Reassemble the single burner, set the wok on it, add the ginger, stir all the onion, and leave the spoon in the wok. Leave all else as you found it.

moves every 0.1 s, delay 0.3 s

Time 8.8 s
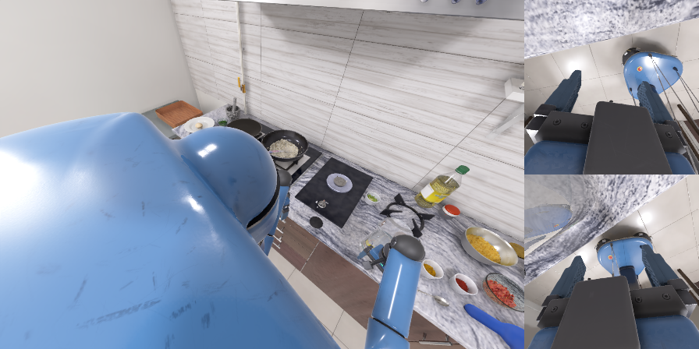C548 R607691298500600500544500410094e564642231 L520691364500600500544500410094e492657293 E565548

hold
E492501
E471503
E441507
E409510
E382513
E362516
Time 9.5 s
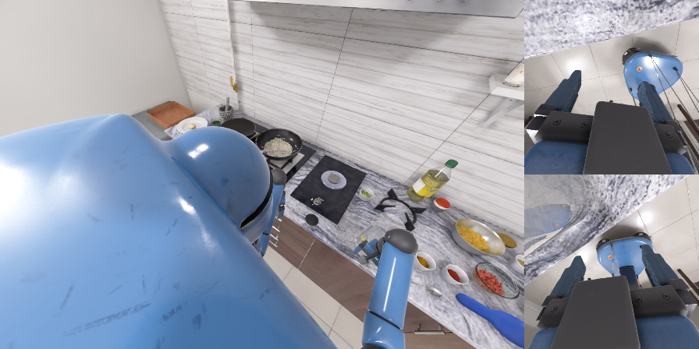C548 R599691309500600500553500415094e564642238 L505691366500600500553500415094e486657292 E558548

E351517
E352517
E363515
E384513
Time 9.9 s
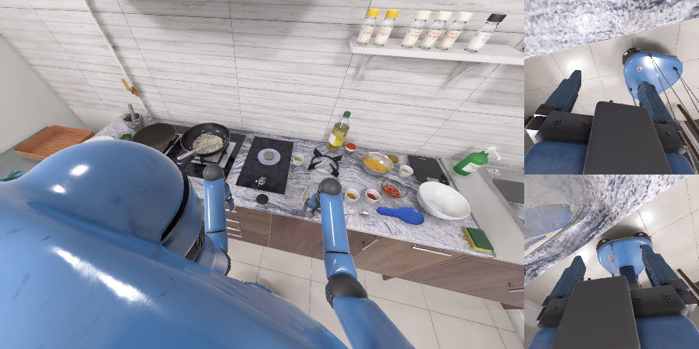C552 R542690350500600500590500457094e550640271 L433690348500600500590500457094e455656275 E526552

E413510
E448506
hold
hold
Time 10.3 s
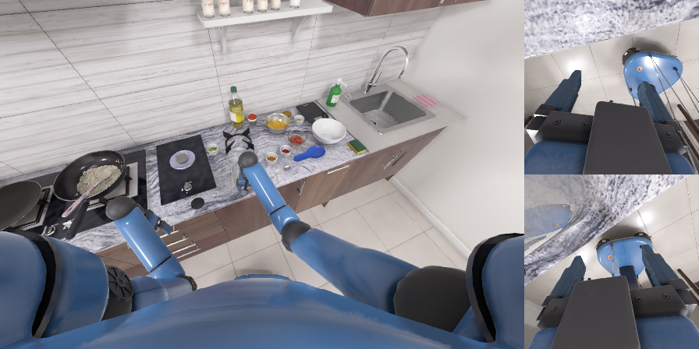C556 R471689354500600500599500513094e521639292 L381689292500600500599500513094e439655244 E493556

hold
hold
hold
hold
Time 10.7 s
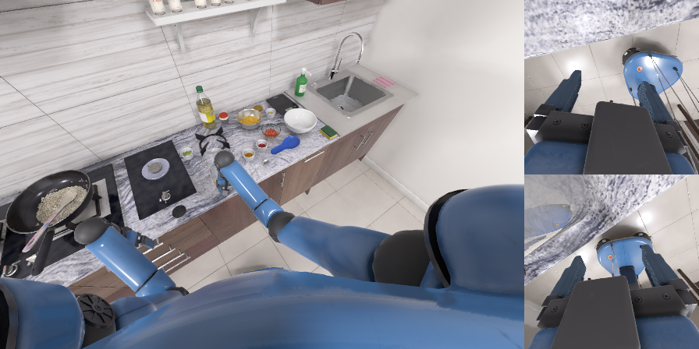C556 R464689352500600500598500518094e518639293 L377689286500600500598500518094e439655240 E490556

R508497502501500500500 L507498504501501500500
R518493505503500500500 L516496509502501500500
R531488508504500501500 L528493514504502501500
R540484512506500501500 L537490519505503501500
R546483514507500501500 L543489522505504500500
R546483516507500502500 L545489523505504499500
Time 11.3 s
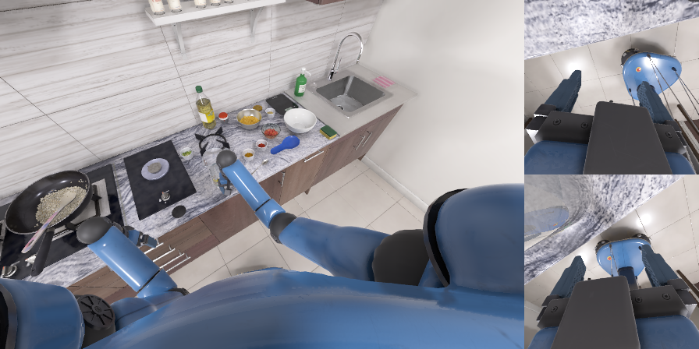C556 R472686354499600504598500519094e523642291 L385687290499600503599500517094e442655238 E490556

R544483519508499501500 L545489524506504499500
R541484522508499501492 L544489524506504500500
R539484525508499501500 L544489525506504500500
R538484527509499501500 L545489524506504499500
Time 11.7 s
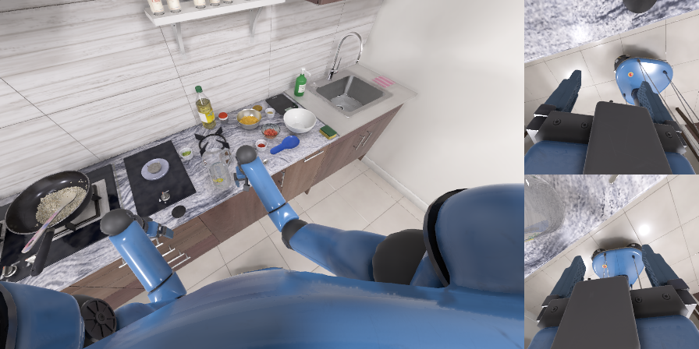C556 R489679361497599513598501519094e532646288 L401683299499600510599500512094e446655234 E490556

R536485529509499502500 L545488524506504499500
R534485530509499502500 L545488525506504499500
R531486532509498502500 L544488527506504500500
R529486533509498502500 L543489527506503500500
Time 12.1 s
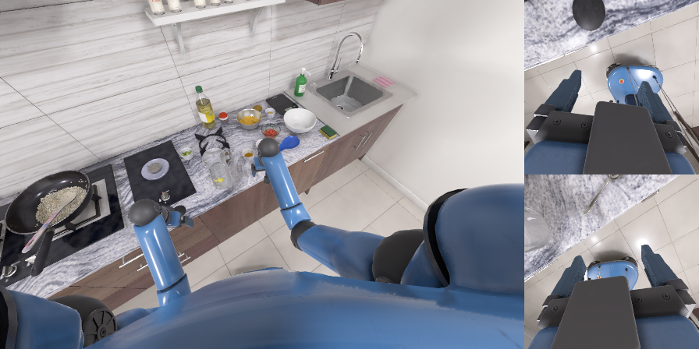C556 R507672372494596526598501521086e539647290 L421678309500598518600499505094e447655232 E490556

R527487535510498502500 L543489529506503499500
R526488535510498502500 L542489530506504499491
R526487536509498502500 L541490532506504499500
R525487535509498502500 L540490534506503499500
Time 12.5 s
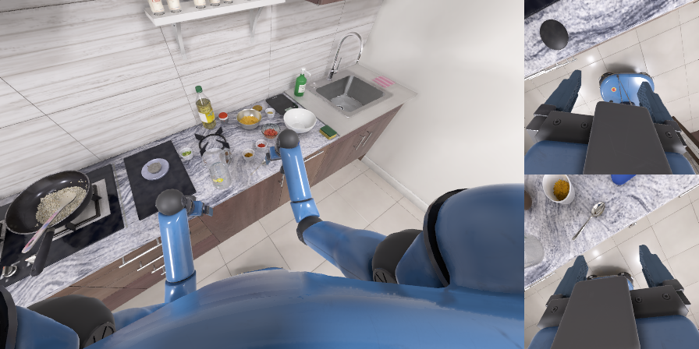C556 R520666387489592539597501524086e543646294 L440673321500596527600500500094e446655237 E490556

R525487535510497502500 L538490535506503500500
R526487535510497502500 L537490536506503500500
R525486535510498502500 L535490538506503499500
R524487533509498502500 L534491539505502499500
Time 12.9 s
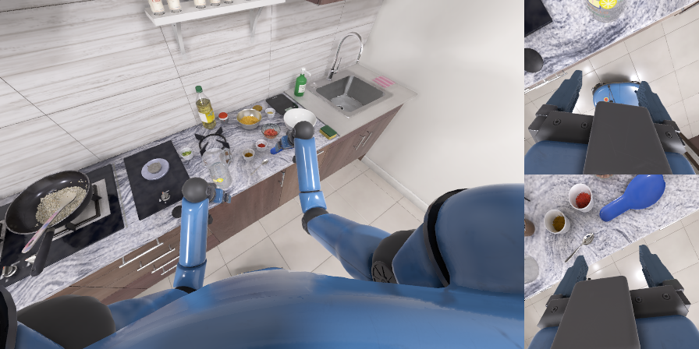C556 R531660403485585550596501527086e548642301 L458669335502594535600499495085e448654248 E490556

R519490526507499502500 L533491540505502499500
R513493518505499501500 L531492541506502499500
R507496509 L528492542506502499500
R502498502501500500500 L527492543505502499500
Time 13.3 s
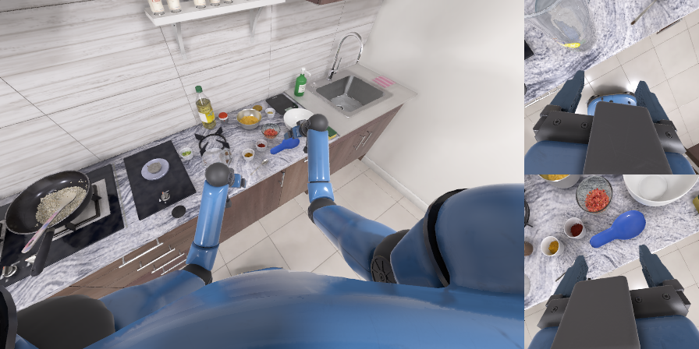C556 R543654419480576562595500531086e553638308 L475664355504590543600500491085e454651262 E490556

L526492544505502500500
L526493544505501500500
L525493545505501499500
L525493545505501499500
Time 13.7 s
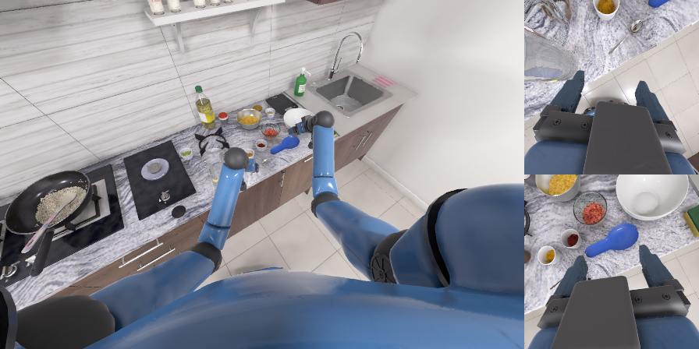C556 R544653422479574563595500532086e554637309 L487661374506587549599500488085e460644276 E490556

L524493542505501499500
L522493539505502499500
L516495530
L510496520502501500500
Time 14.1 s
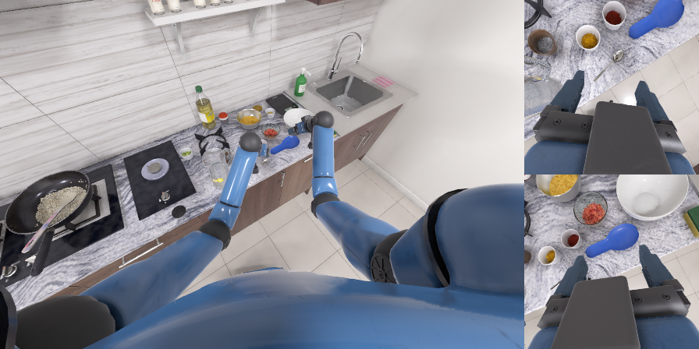C556 R544653421479574563595500532086e554637309 L498658393507583555599500487085e467634290 E490556

L505498510
hold
hold
hold
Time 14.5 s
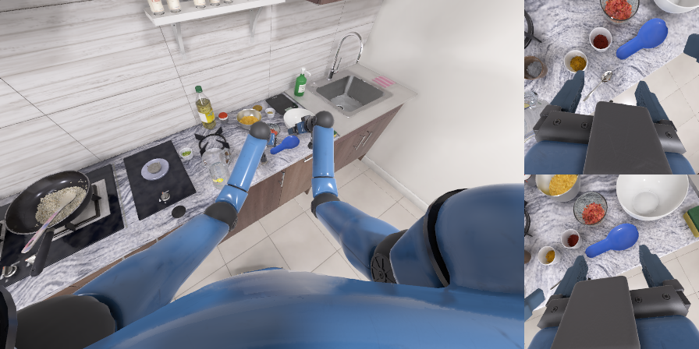C556 R544654421479574563595500532086e554637309 L504657403509581558599500485085e470626296 E490556

hold
hold
B501499500
B502497502
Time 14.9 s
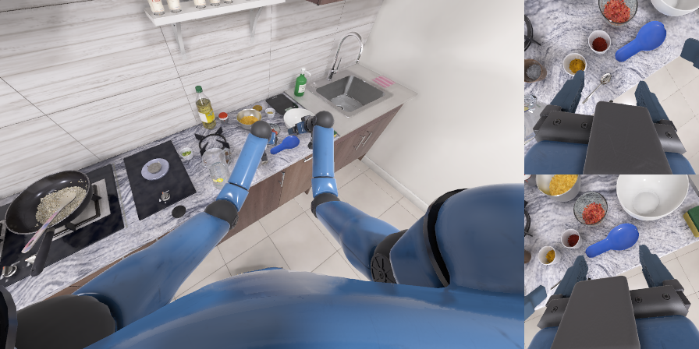C556 R544653422479574563595500532086e554637309 L504657403509581558599500485085e470626297 E490556

B505493504
B508489506
B511485507
B514482509
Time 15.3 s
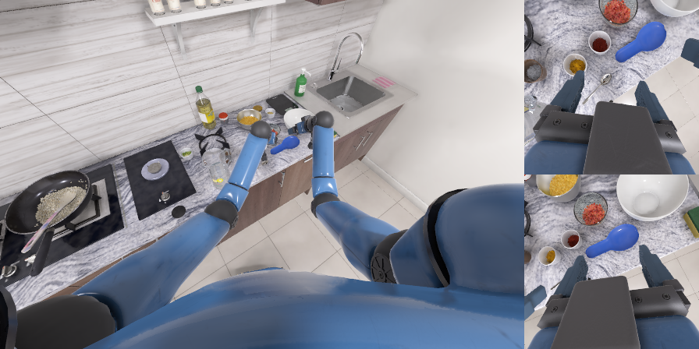C556 R545653422479574563595500532086e554637309 L504657404509581558599500485085e471626297 E490556

B516479510
B518476512
B521473514
B523470516
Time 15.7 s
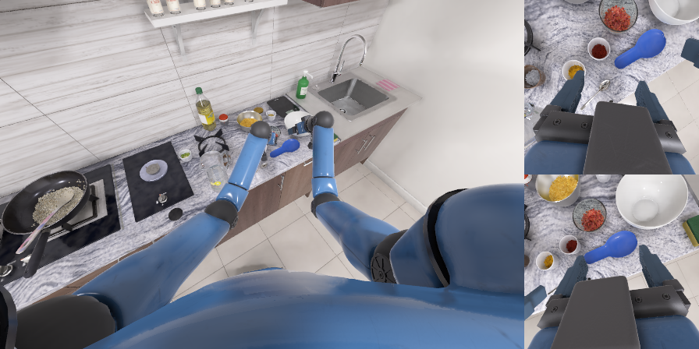C556 R544653421479574563595500532086e553637308 L504657403509581558599500485085e469626296 E490556

B525467517
B526465518
B528463519
B530461520
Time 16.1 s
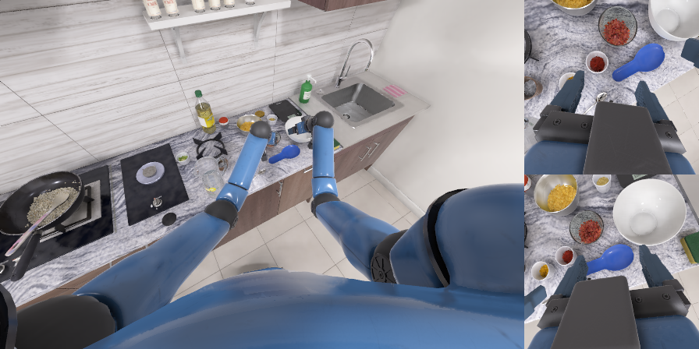C556 R545653422479574563595500532086e555637310 L504657404509581558599500485085e471626297 E490556

B531460520
B532459521
B533458522
B533457523
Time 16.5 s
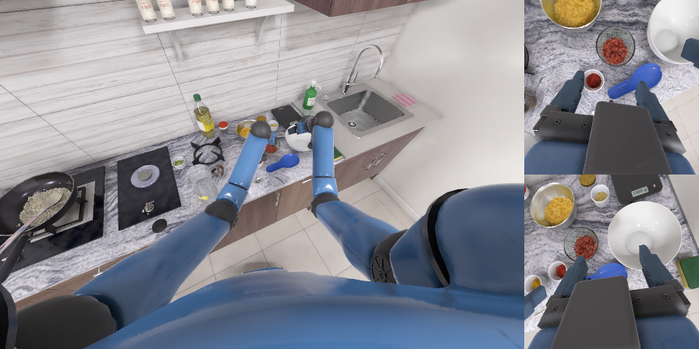C556 R544653422479574563595500532086e554637309 L504657403509581558599500485085e470626297 E490556

B533456522
B533456522
B534457522
B533458522
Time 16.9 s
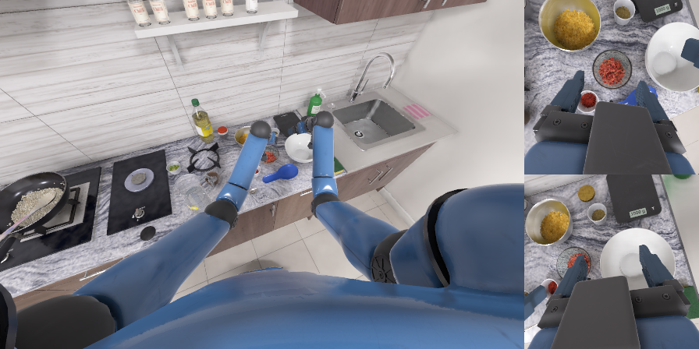C556 R544653421479575563595500532086e553637306 L504657403509581558599500485085e469626295 E490556

B532458522
B532459521
B531460520
B529462519
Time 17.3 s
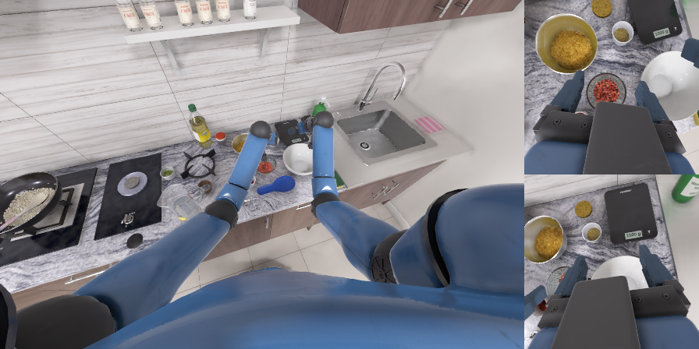C556 R544654421479575563595500532086e553637306 L504657403509581558599500485085e469626295 E490556

B527464519
B525467518
B524469516
B522471514
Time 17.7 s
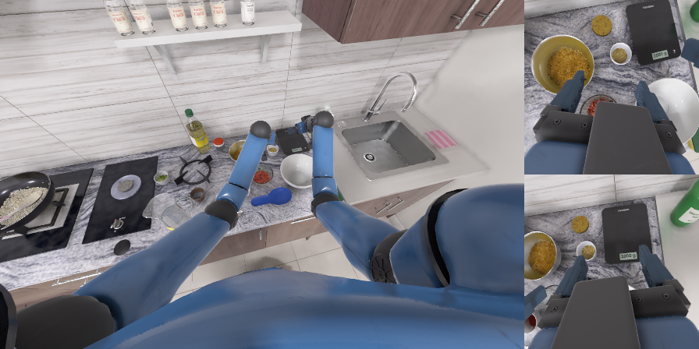C556 R544654421479575563595500532086e552637307 L503657403509581558599500485085e469626295 E490556

B519474513
B517478512
B515481510
B512484508
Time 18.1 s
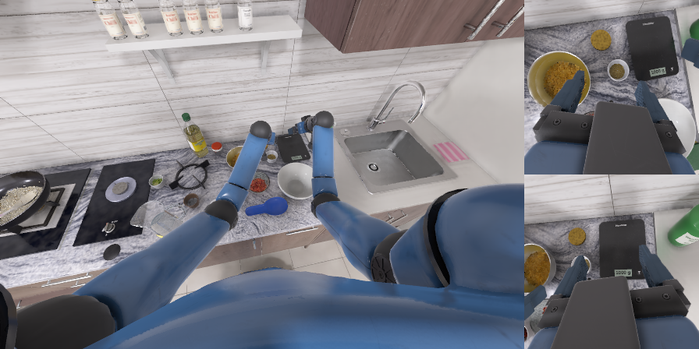C556 R544654421479575563595500532086e553637307 L504657403509581558599500485085e469626295 E490556

B509487507
B507491505
B504495503
hold
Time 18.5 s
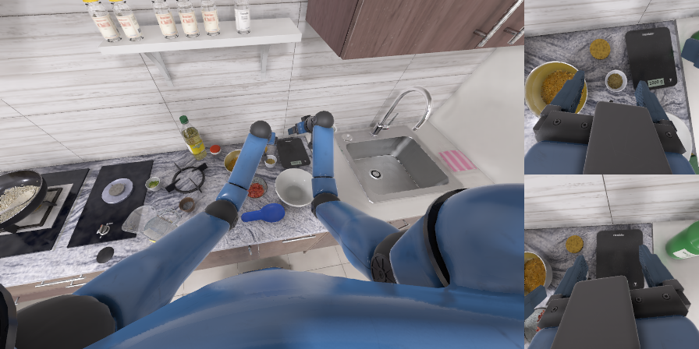C556 R544654421479575563595500532086e554637309 L504657403509581558599500485085e470626296 E490556

hold
hold
R500501499 L500501499
R500508500e500508500 L500508500e500508500
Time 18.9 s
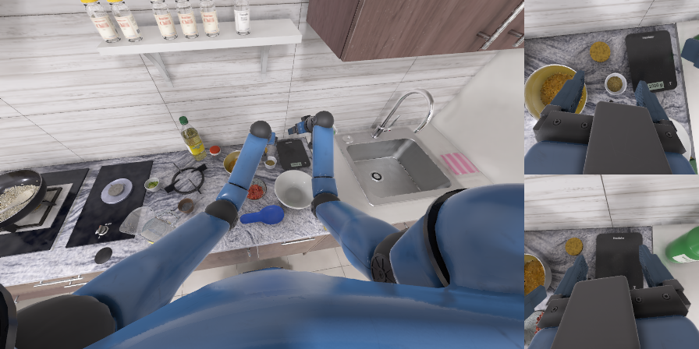C556 R544653421479575563595500532086e554637309 L504657403509581558599500485085e470626297 E490556

R501517501e500517500 L501517501e500517500
R500524501e500522500 L500523501e500522500
R500526500e500522499 L500526501e500522499
R499523499e500521499 L500523499e500521499
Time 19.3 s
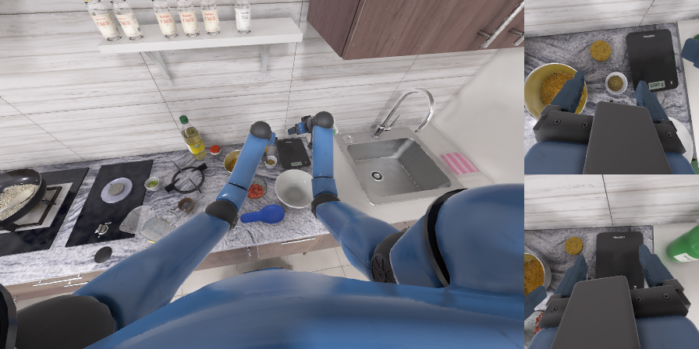C556 R544654422479574563595500532086e554637309 L504657403509581558599500485085e470626297 E490556

R500519499e500520500 L500520499e500520500
R500518499e500520500 L500518499e500520500
R500518500e500520500 L500518499e500520500
R500518500e500520501 L500518500e500520500
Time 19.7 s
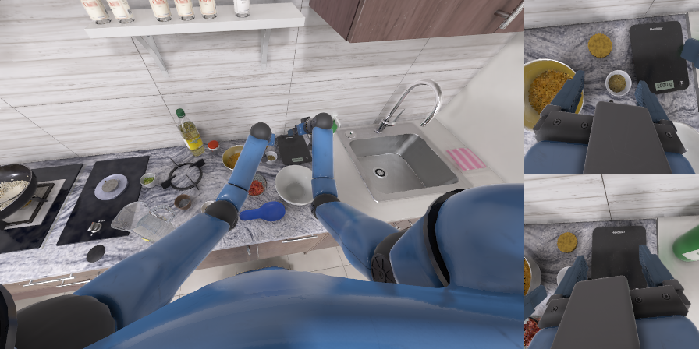C556 R544655421479575563595500532086e554637309 L504659403509581558599500485085e470627296 E490556

R500517500e500520501 L500517500e500520501
R500512500e500517502 L500511500e500517501
hold
hold
